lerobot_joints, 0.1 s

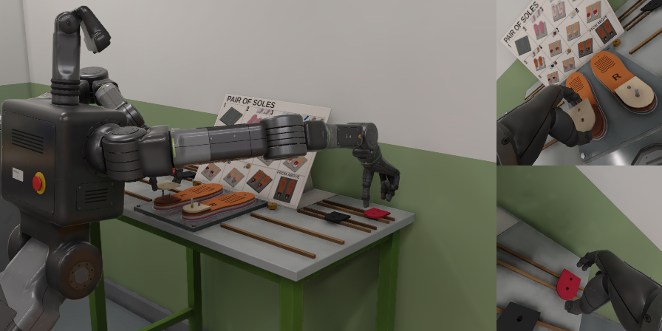R joints 103 41 -112 47 99 -44 11, 710 -415 53, 0 1 -100, 100 -7 0, 73, tips 15 3 124, 24 91 125, 6 91 126, -10 40 66, -21 39 60. L joints 110 28 -100 139 59 -92 113, 360 56 81, 0 0 -100, -100 0 0, 60, tips 15 -10 125, 24 -85 126, 7 -85 125, -10 -43 56, -22 -42 51. Torso joints 217. Base. Camera -690 -1274 582, 70 67 -26, 69 -72 -1
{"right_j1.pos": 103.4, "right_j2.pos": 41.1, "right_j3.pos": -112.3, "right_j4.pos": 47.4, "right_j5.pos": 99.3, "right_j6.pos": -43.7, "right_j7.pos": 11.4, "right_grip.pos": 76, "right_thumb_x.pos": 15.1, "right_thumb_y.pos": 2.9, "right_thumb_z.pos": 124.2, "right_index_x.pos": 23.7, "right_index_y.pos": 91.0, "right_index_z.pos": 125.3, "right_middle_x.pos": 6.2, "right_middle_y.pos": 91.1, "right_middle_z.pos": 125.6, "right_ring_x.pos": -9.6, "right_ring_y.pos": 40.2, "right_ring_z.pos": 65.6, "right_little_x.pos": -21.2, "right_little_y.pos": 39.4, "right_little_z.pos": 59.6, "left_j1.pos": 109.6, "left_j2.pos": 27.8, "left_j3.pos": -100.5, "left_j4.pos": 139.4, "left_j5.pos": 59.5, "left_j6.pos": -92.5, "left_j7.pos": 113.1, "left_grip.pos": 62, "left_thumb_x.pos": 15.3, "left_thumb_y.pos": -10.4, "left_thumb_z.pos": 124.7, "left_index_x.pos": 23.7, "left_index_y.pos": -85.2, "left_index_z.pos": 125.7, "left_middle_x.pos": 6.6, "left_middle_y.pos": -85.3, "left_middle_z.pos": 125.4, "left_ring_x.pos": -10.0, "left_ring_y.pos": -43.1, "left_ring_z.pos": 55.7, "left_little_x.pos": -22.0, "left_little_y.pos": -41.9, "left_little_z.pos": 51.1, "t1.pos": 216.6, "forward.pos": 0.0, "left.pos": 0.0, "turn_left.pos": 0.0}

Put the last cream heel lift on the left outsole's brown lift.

{"right_j1.pos": 103.6, "right_j2.pos": 41.1, "right_j3.pos": -112.4, "right_j4.pos": 47.7, "right_j5.pos": 99.1, "right_j6.pos": -43.8, "right_j7.pos": 11.8, "right_grip.pos": 77, "right_thumb_x.pos": 15.3, "right_thumb_y.pos": 2.8, "right_thumb_z.pos": 124.2, "right_index_x.pos": 23.7, "right_index_y.pos": 91.4, "right_index_z.pos": 125.2, "right_middle_x.pos": 6.2, "right_middle_y.pos": 91.2, "right_middle_z.pos": 125.6, "right_ring_x.pos": -9.7, "right_ring_y.pos": 39.5, "right_ring_z.pos": 66.1, "right_little_x.pos": -20.6, "right_little_y.pos": 39.5, "right_little_z.pos": 59.1, "left_j1.pos": 109.5, "left_j2.pos": 28.1, "left_j3.pos": -100.6, "left_j4.pos": 139.6, "left_j5.pos": 59.2, "left_j6.pos": -92.4, "left_j7.pos": 113.0, "left_grip.pos": 47, "left_thumb_x.pos": 16.2, "left_thumb_y.pos": -25.1, "left_thumb_z.pos": 123.6, "left_index_x.pos": 22.7, "left_index_y.pos": -78.6, "left_index_z.pos": 125.6, "left_middle_x.pos": 6.4, "left_middle_y.pos": -78.5, "left_middle_z.pos": 124.3, "left_ring_x.pos": -10.1, "left_ring_y.pos": -43.3, "left_ring_z.pos": 55.5, "left_little_x.pos": -21.3, "left_little_y.pos": -41.1, "left_little_z.pos": 50.9, "t1.pos": 216.6, "forward.pos": 0.0, "left.pos": 0.0, "turn_left.pos": 0.0}
